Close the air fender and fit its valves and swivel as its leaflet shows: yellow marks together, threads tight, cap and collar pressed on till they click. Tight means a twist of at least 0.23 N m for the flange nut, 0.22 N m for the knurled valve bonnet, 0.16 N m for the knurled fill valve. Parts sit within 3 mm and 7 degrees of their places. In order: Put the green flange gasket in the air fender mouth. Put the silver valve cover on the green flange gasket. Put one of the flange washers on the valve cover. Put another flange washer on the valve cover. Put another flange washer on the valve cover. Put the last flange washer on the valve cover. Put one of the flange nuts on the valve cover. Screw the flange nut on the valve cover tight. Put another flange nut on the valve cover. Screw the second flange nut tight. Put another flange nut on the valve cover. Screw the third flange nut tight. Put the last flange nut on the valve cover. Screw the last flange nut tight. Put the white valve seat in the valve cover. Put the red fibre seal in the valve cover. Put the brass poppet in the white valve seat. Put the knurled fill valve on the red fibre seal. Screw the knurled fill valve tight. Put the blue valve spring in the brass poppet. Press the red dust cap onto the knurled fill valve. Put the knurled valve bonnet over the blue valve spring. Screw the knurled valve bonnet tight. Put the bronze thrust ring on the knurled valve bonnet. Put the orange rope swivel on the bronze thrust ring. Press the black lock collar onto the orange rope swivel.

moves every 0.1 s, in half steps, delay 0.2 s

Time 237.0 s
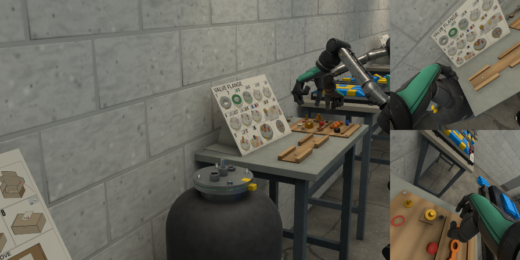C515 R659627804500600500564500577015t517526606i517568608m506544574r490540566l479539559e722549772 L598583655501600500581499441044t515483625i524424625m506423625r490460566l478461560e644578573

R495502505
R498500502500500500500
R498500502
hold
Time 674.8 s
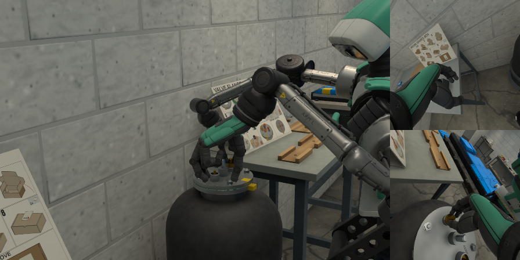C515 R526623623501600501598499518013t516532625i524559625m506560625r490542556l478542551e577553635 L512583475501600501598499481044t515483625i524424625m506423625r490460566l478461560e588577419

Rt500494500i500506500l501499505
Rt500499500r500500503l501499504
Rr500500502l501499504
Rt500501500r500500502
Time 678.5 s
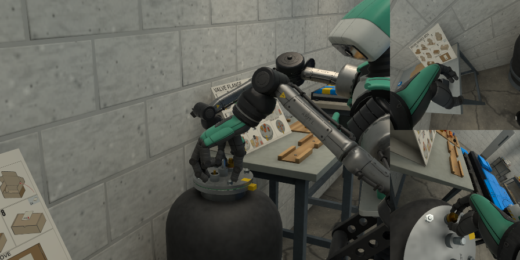C515 R526626623500600501588499547022t515528624i524565625m506564625r490540559l479540554e577551635 L511583475501600501598499481044t515483625i524424625m506423625r490460566l478461560e588577419

R500498500502548500500r500501498l500501498
R502498500502542500500
R502498500500524500500
Rt505528490r500502499
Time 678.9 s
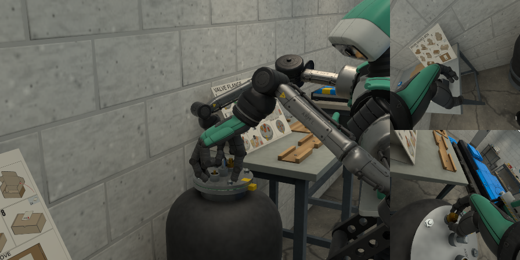C515 R526626624501600502597499526022t514528624i524565625m506564625r490541557l478541552e577553635 L511583475501600501598499481044t515483625i524424625m506423625r490460566l478461560e588577419

R500498500500502500500
hold
hold
R502498500500522500500
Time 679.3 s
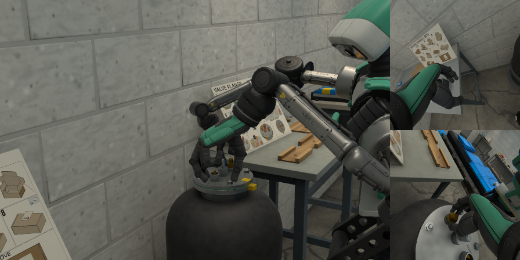C515 R526626624501600502599499515022t514528624i524565625m506564625r490543556l478542551e577554635 L511583475501600501598499481044t515483625i524424625m506423625r490460566l478461560e588577419

R502498500500542500500
R500498500500536500500
hold
hold
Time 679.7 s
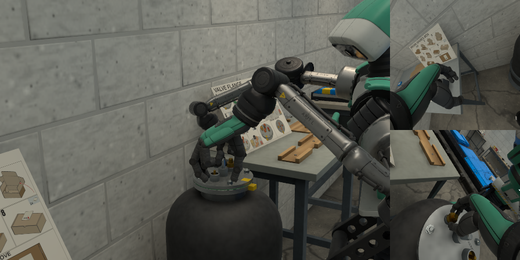C515 R526626624501600502600499500022t514528624i524565625m506564625r490543556l478542551e577556635 L511583475501600501598499481044t515483625i524424625m506423625r490460566l478461560e588577419

hold
R502498500500508500500
R502498500500516500500
R502498500500520500500
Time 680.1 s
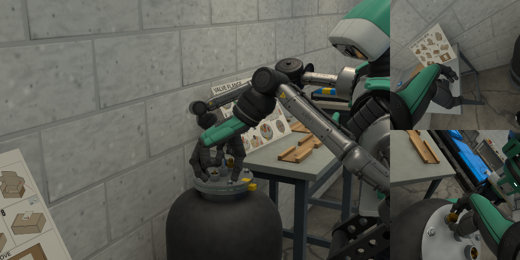C515 R526626624501600502600499494021t513528624i524564625m506564625r490543556l478542551e577556636 L511583475501600501598499481044t515483625i524424625m506423625r490460566l478461560e588577419

R502498498500518500500t508528490i497487496
R500498498500512500500
hold
hold
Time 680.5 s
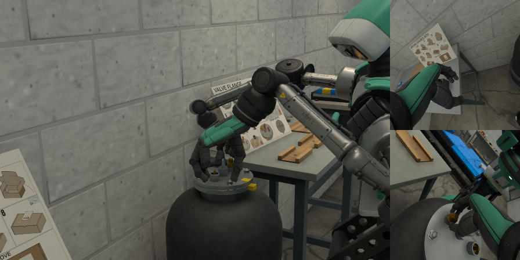C515 R526626624501600501598499481021t513528624i524564625m506564625r490543556l478542551e578557637 L511583475501600501598499481044t515483625i524424625m506423625r490460566l478461560e588577419

hold
hold
R502498500500508500500
R502498500500516500500
R502498500500522500500
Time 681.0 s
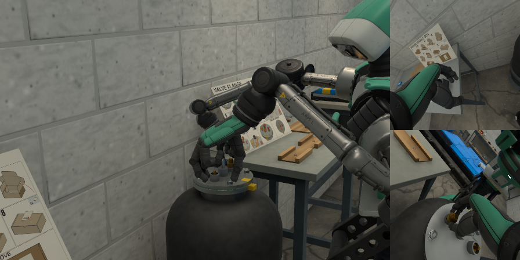C515 R526626624501600501598499480021t513528624i524564625m506564625r490543556l478542551e578557637 L511583475501600501598499481044t515483625i524424625m506423625r490460566l478461560e588577419

R500498498500520500500t509528490
R500498498500512500500
hold
hold
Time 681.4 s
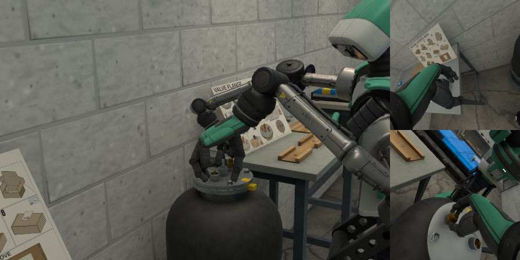C515 R526626624501600501595499468021t513528624i524564625m506564625r490543556l478542551e578557638 L511583475501600501598499481044t515483625i524424625m506423625r490460566l478461560e588577419

Rt505515496i499493498m500493497
Rt499500500i500499500m500499500
Rt500499500i500501500m500501500
Rt500499500i500502500m500502500
R500500500500502500500t501499500i500502500m500502500
Rt500498500i500503500m500503500
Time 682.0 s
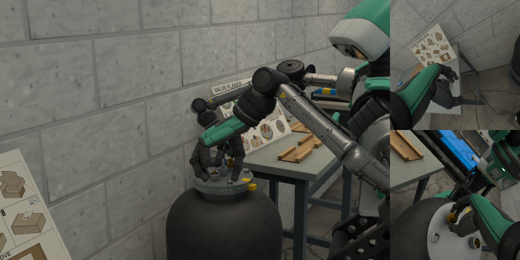C515 R526626623501600501594499467025t512525624i524565625m506565625r490543556l478542551e579557638 L512583475501600501598499481044t515483625i524424625m506423625r490460566l478461560e588577419

Rt501495500i499506500m500506500r500498504l500499503
Rt502496500
Rr500498507l501498506
Rt502500500i500501500l500499504
Rl500500503
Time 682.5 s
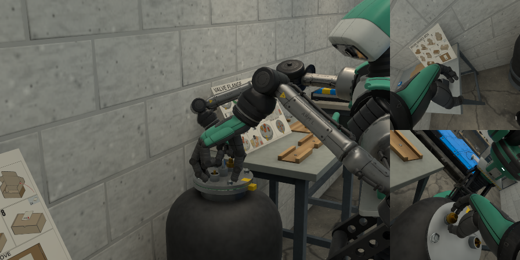C515 R526626623501600501594499466035t513521624i524571625m506571625r490541559l478541553e579558638 L512583475501600501598499481044t515483625i524424625m506423625r490460566l478461560e588577419

Rr500500502l500500502
Rr500500502
R500498500
R500490500r500500502l501500501
R500478500
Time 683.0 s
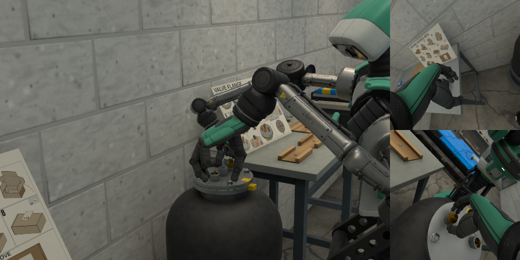C515 R526626623501600501594499466036t515521624i524572625m506572625r490541564l478540558e579558638 L512583475501600501598499481044t515483625i524424625m506423625r490460566l478461560e588577419

R502462500
R502444500l500499501
R504442503500484500500
R509456506500456500500
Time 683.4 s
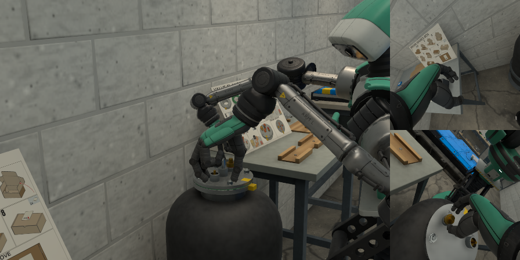C515 R526621624501600501594499466036t515521624i524572625m506572625r490541566l479540559e579556639 L511583475501600501598499481044t515483625i524424625m506423625r490460566l478461560e588577419

R513476507500432500500e503466495
R516490509500422500500e507452493
R516498511500418500500e511456498
R518498512500418500500
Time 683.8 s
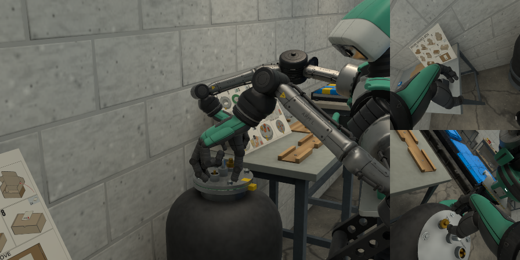C515 R528613625500600501600500500036t515521624i524572625m506572625r490541566l479539560e580549639 L512583475501600501598499481044t515483625i524424625m506423625r490460566l478461560e588577419

R518500510500420498500
R516498509500426498500
R513498509500436500500
R509500506500452500500
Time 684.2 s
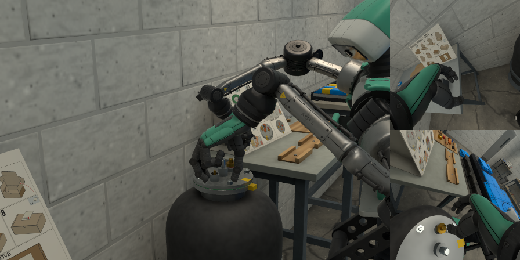C515 R532613627500600501583499555036t515521624i524572625m506572625r490541566l479539560e584542640 L512583475501600501598499481044t515483625i524424625m506423625r490460566l478461560e588577419

R507500504500470500500
R504500503500486500500
hold
hold
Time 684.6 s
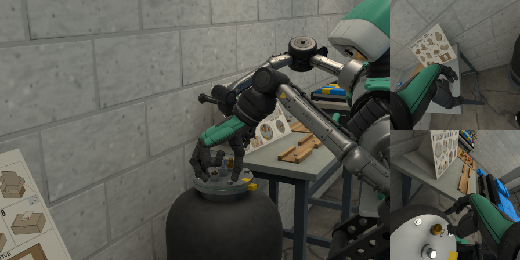C515 R534613628499600501563500578036t515521624i524572625m506572625r490541566l479539560e588539643 L512583475501600501598499481044t515483625i524424625m506423625r490460566l478461560e588577419

hold
R500498498 B500499500
B500495498
B499490496
B498484494
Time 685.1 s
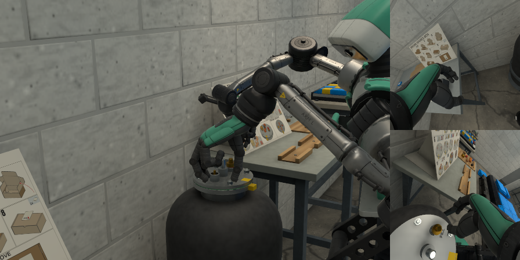C515 R534613628499600501562500578036t515521624i524572625m506572625r490541566l479539560e588539644 L512583475501600501598499481044t515483625i524424625m506423625r490460566l478461560e588577419

B498479492
B497473490
B497468488
B496463486
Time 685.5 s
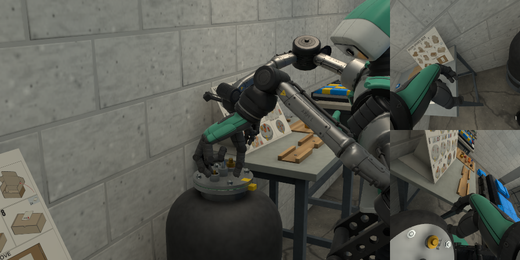C515 R539613636499600501564499577036t515521624i524572625m506572625r490541566l479539560e593539650 L514583484501600501598499479044t515483625i524424625m506423625r490460566l478461560e589577425

B496459484
B495454483
B495450481
B494446480
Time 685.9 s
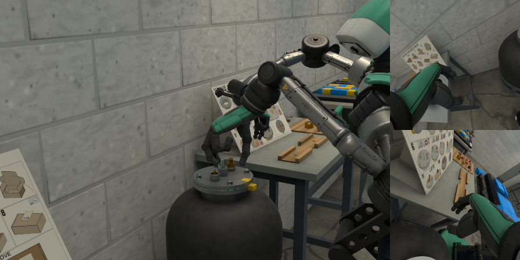C515 R550613654499600501567499574036t515521624i524572625m506572625r490541566l479539560e604539664 L519583503502600501597499475044t515483625i524424625m506423625r490460566l478461560e591577440

R502500502 B493443478
B493440477
B493438476
B493436476
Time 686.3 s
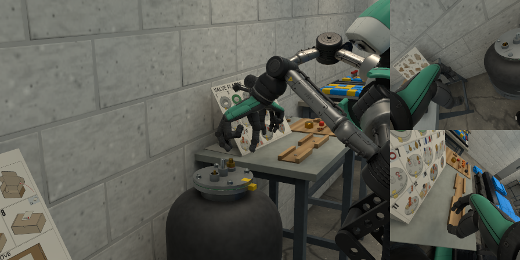C515 R568613679500600501571499570036t515521624i524572625m506572625r490541566l479539560e622539685 L527583529502600501595499469044t515483625i524424625m506423625r490460566l478461560e596577462

B492435476
B492433475
B492433474
B493433474
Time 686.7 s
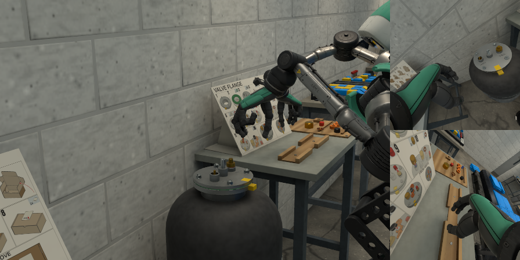C515 R591613706500600501576500565036t515521624i524572625m506572625r490541566l479539560e644539708 L540583560502600500593499462044t515483625i524424625m506423625r490460566l478461560e603577487

B493433475
B492434475
B492436476
B493437476
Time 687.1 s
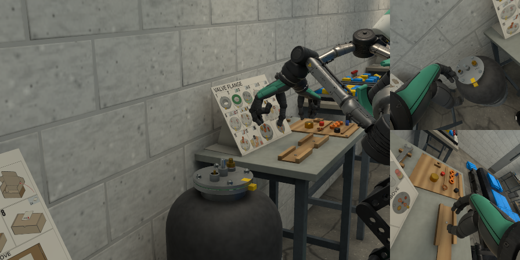C515 R616613733500600501581500559036t515521624i524572625m506572625r490541566l479539560e670539731 L555583591502600500590499456044t515483625i524424625m506423625r490460566l478461560e613577514

B494439477
B493442478
B494446480
B494449481
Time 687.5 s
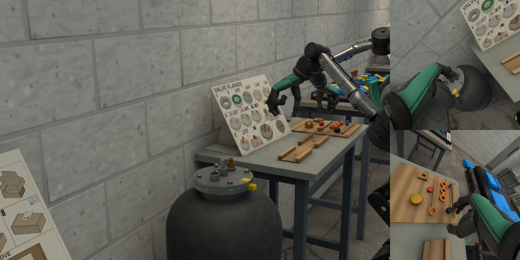C515 R642613756500600501584500554036t515521624i524572625m506572625r490541566l479539560e696539751 L571583619501600500586499450044t515483625i524424625m506423625r490460566l478461560e624577538

B495453482
B495457484
B496462486
B497467487
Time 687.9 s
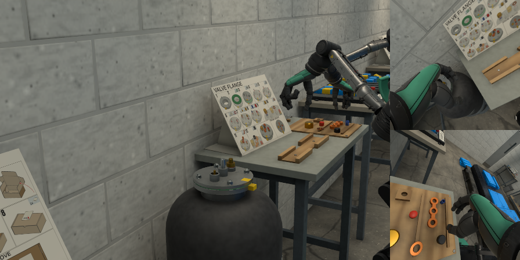C515 R664613773500600501587500549036t515521624i524572625m506572625r490541566l479539560e718539765 L586583640501600500583499445044t515483625i524424625m506423625r490460566l478461560e634577557

B497472489
B498477491
B498482494
B499488496
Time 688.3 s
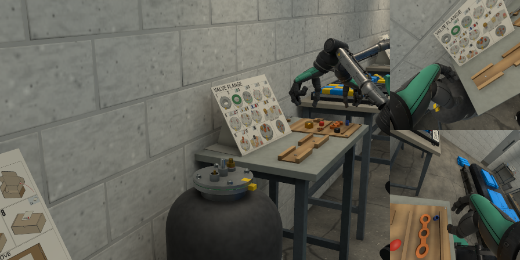C515 R678613784500600501589500546036t515521624i524572625m506572625r490541566l479539560e733539774 L595583653501600500582499442044t515483625i524424625m506423625r490460566l478461560e641577570

B499494498
hold
hold
hold
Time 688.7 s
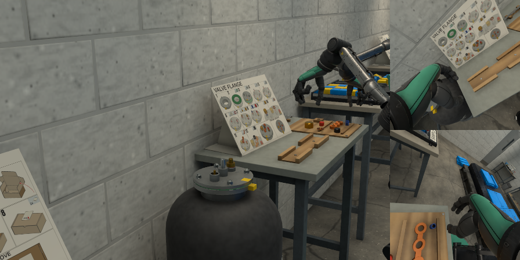C515 R683613787500600501589500545036t515521624i524572625m506572625r490541566l479539560e739539778 L599583657501600500581499441044t515483625i524424625m506423625r490460566l478461560e644577574

hold
hold
hold
hold
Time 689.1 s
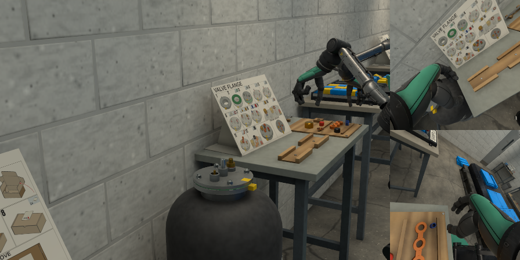C515 R683613787500600501589500545036t515521624i524572625m506572625r490541566l479539560e739539778 L599583657502600500581499441044t515483625i524424625m506423625r490460566l478461560e644577574

R498502500t500501500
R489516502
R480532506500498500500t501513497i499495499m500494498r500500499l500501499
R476540509t500502500i500499500m500498500r499500500l500501500
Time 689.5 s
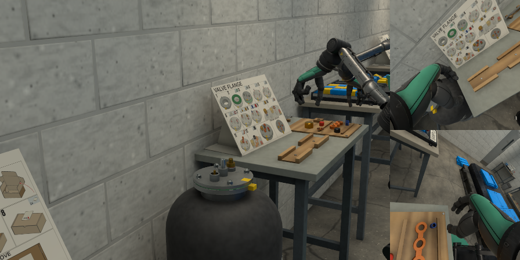C515 R682613787500600501589500545036t515522624i524572625m506572625r490541566l479539560e739539778 L598583657502600500581499441044t515483625i524424625m506423625r490460566l478461560e644577574

R474540509498498500500t500508498i500496499m500496499l500500499
R480530506t502519494i499490498m500491497r500500498l500500498
R487520504500498502500t500500501i500500501m500499500r500499500l501500500
R496510501t499491502m500503501r500500501
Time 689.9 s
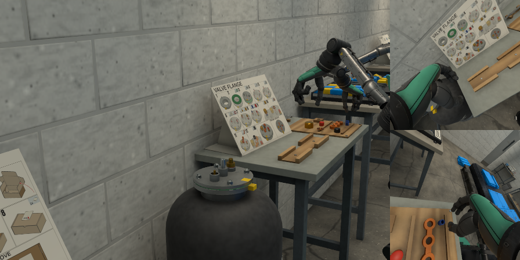C515 R677621788500600500589499546024t515529623i523569624m506568624r490541566l478539559e733544777 L598583657502600500581499441044t515483625i524424625m506423625r490460566l478461560e644577574

R498504502m500506503
R500502500l500500501
R498502500
hold
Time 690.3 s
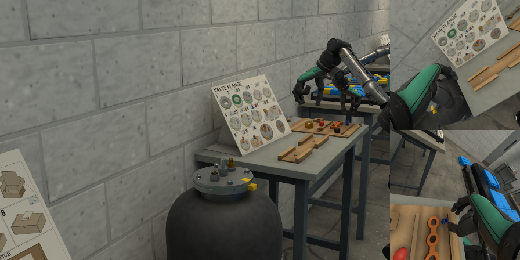C515 R676623789500600500589500547029t515525624i523569626m506569625r490540566l479539559e732545777 L599583657501600500581499441044t515483625i524424625m506423625r490460566l478461560e644577574

R500500500
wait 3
R500514500
R498530500
R498540500
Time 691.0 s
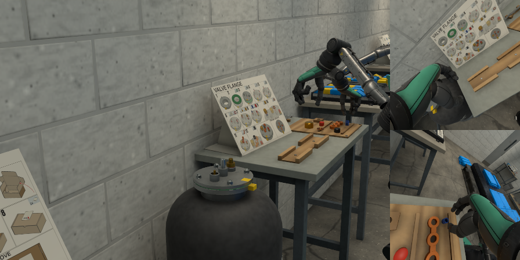C515 R676624789499600500588500547030t515524624i523570626m506569626r490540566l479539560e731546777 L599583657502600500581499441044t515483625i524424625m506423625r490460566l478461560e644577574

R500538500
R502530500
R500520500500500500500
R500510500
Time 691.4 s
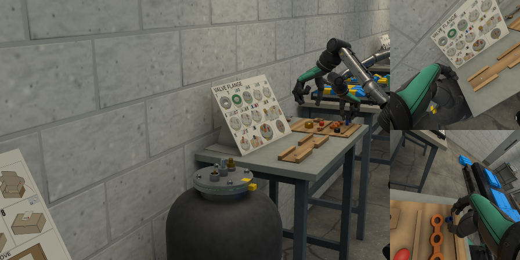C515 R676631789500600500589500547030t515524624i523570626m506569626r490540566l479539560e730549777 L598583657502600500581499441044t515483625i524424625m506423625r490460566l478461560e644577574

hold
hold
hold
Rt500504501i500494500m500494500
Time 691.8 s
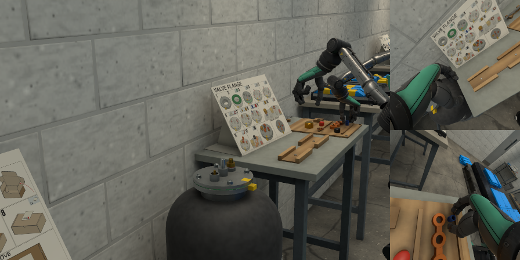C515 R676634789500600500589500546030t515524624i523570626m506569626r490540566l479539560e729551777 L599583657502600500581499441044t515483625i524424625m506423625r490460566l478461560e644577574

hold
Rt500505500i500494499m500494499
Rt500506500i500493500m500494500
Rt500506500m500495500
Ri500495500m500495500
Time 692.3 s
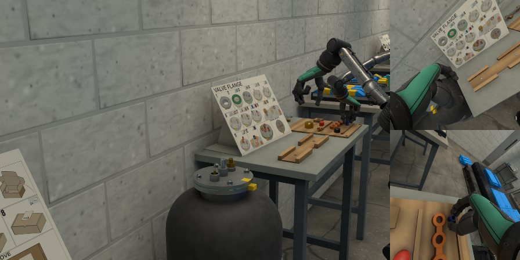C515 R676634789500600500589500547020t515528625i523563625m506563625r490540566l479539560e729551777 L599583657502600500581499441044t515483625i524424625m506423625r490460566l478461560e644577574

Rt500506500i500494500m500494500
Rt500501500i500497500
Rt501505498i500498499m500499499
Rt501508497i499497498m500499498r500500497l500500498
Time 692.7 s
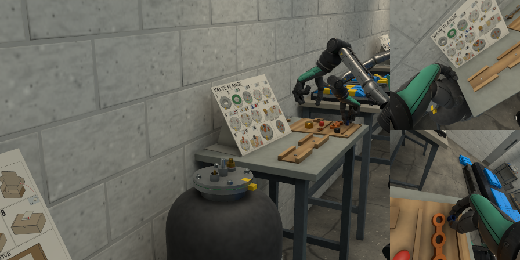C515 R676633789500600500589500546010t515533625i524558626m506557626r490540566l479539560e729551777 L599583657502600500581499441044t515483625i524424625m506423625r490460566l478461560e644577574

Rt501509497
Ri499495498m500497498r500500497l501500497
R500492500m500496499r500500497
R500482500t501507499r500500497l501501498
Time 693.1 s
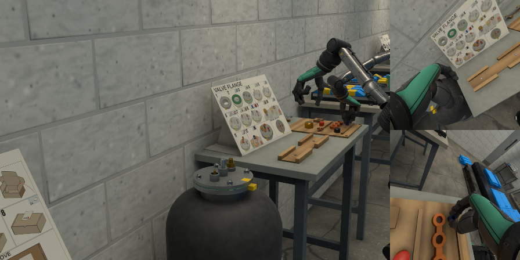C515 R676634789500600500589500546009t515534624i524558626m506558625r490540564l478539558e729551777 L598583657502600500581499441044t515483625i524424625m506423625r490460566l478461560e644577574

R500464500r500500497l500500498
R500448498
R493434486500506500500t501508498i499496499r500501498l500501498
R479428463500516500500
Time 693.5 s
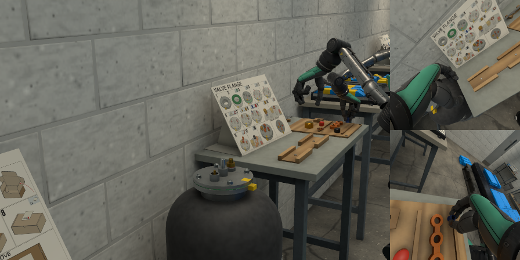C515 R676629789500600500588500547009t515534625i524557625m506557626r490540561l479540555e730549777 L598583657502600500581499441044t515483625i524424625m506423625r490460566l478461560e644577574

R465432440500522500500e466474475
R459444429500526498500e453470462 Le500500500
R462458435500524498500e451470458
R471470449500520500500
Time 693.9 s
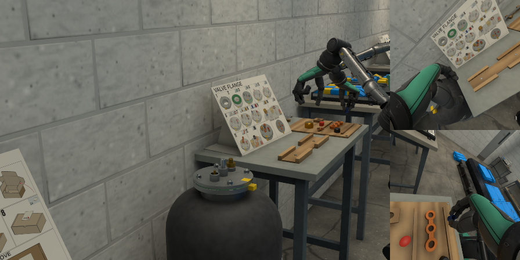C515 R671615780499600501593500536009t515534625i524558626m506557626r490541559l478541554e728543774 L599583657501600500581499441044t515483625i524424625m506423625r490460566l478461560e644577574

R482480468498514500500
R493490486
hold
hold
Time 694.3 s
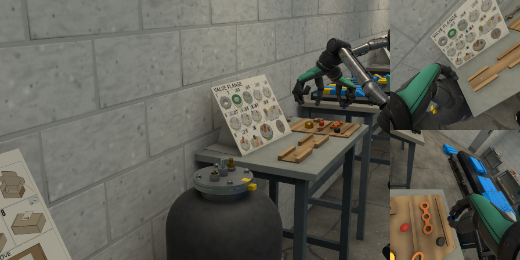C515 R665609771500600500597500524009t515534625i524558626m506557626r490541559l479541554e720539768 L598583657502600500581499441044t515483625i524424625m506423625r490460566l478461560e644578574

hold
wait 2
R502500502
hold
hold
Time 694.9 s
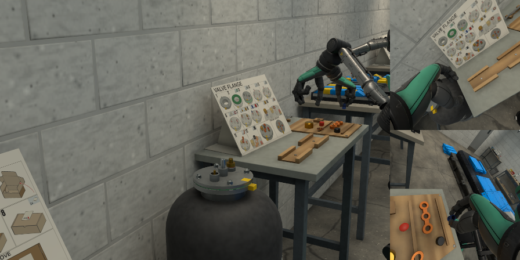C515 R665609771500600500597500524009t515534625i524558626m506557626r490541559l479541554e720540767 L598583657502600500581499441044t515483625i524424625m506423625r490460566l478461560e644578574

hold
B500501500
B500504502
B501509504
B501515506
R496498497502500500500 B502520507
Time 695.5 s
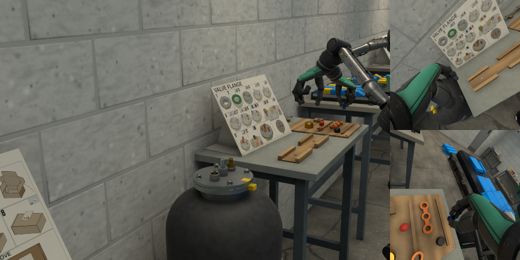C515 R665609771500600500597500524009t515534625i524558626m506557626r490541559l479541554e719540767 L598583657501600500581499441044t515483625i524424625m506423625r490460566l478461560e644578574

B502525509
B502529512
B502534514
B503538515
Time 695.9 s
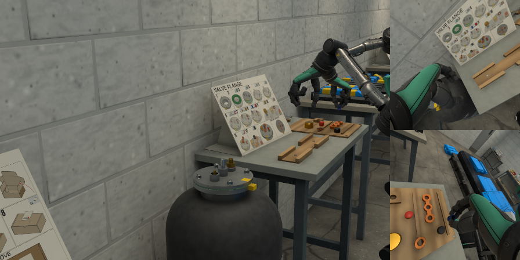C515 R657609765500600501597500526009t515534625i524558626m506557626r490541559l479541554e711539762 L592583649501600500582499443044t515483625i524424625m506423625r490460566l478461560e640578567

B503543516
B503547518
B503551520
B503553521
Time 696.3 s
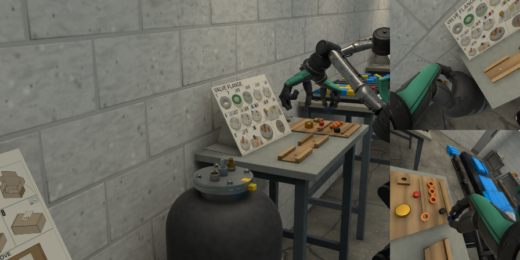C515 R641609751500600501595500530009t515534625i524558626m506557626r490541559l479541554e695539751 L582583633501600500585499447044t515483625i524424625m506423625r490460566l478461560e632578553

B504556522
B504559523
B504562524
Rt502507498m500496498 B503563524
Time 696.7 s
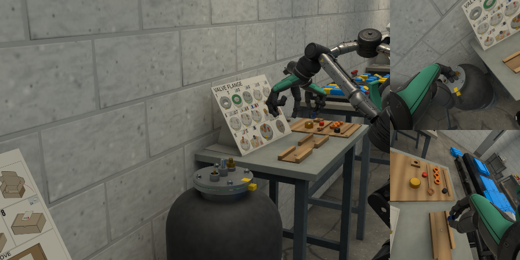C515 R619609731500600501593500536009t515534625i524558626m506557626r490541559l479541554e674539734 L567583610501600500588499452044t515483625i524424625m506423625r490460566l478461560e623578533

B504564525
B504566526
B504567526
B504566526
